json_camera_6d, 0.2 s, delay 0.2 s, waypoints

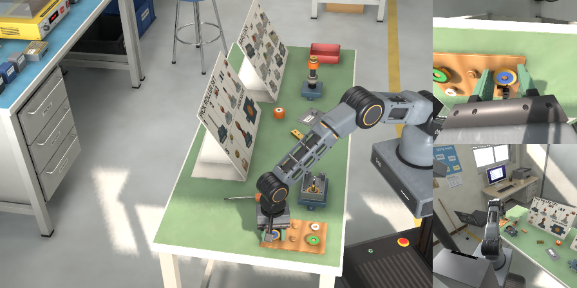R 170 270 1741, 7 78 62, -100 6 3, 46. Base. Camera 2142, -5 -79 -61
{"arm": {"position": [0.170, 0.270, 1.741], "rotation": [0.009, 0.619, -0.785, -0.998, 0.058, 0.034], "gripper": 0.046}, "base": [0.000, 0.000, 0.000]}

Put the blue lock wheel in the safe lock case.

{"arm": {"position": [0.170, 0.265, 1.748], "rotation": [0.050, 0.618, -0.784, -0.997, 0.081, 0.000], "gripper": 0.032}, "base": [0.000, 0.000, 0.000]}
